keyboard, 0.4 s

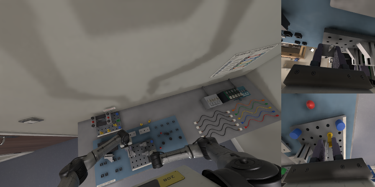R 104 915 -132, 1 100 0, 27 -1 -96, 22. L -105 932 -75, 17 83 -53, 96 0 30, 30. Base. Camera 1011, 0 90 43, 100 0 0

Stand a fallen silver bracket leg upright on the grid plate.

R> a4 r9 w85 e12 z14 L> d4 r20 s13 i13 j4 x29
